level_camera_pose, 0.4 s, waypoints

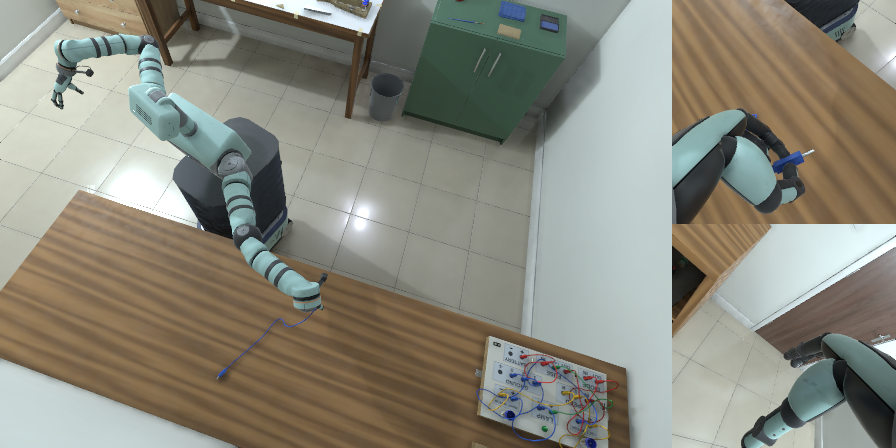R -991 1198 1151, -11 99 9, -58 1 -81, 81, tips 13 -10 103, 18 89 104, 3 90 105. L 25 1229 324, 59 80 -11, 76 -60 -23, 2, tips 15 -27 90, 16 -45 91, 5 -38 53. Base. Camera 1384, 6 89 46, 100 -7 0
R252799538489599509442501419081t500500500i500500500m500500500 L506807331559580489576440477002t500500500i500500500m500500500 B500500500

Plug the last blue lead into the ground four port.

R253799538489599510442501419081 L507807331559580489576440477000t501494496i502509494m500500499 B467561500
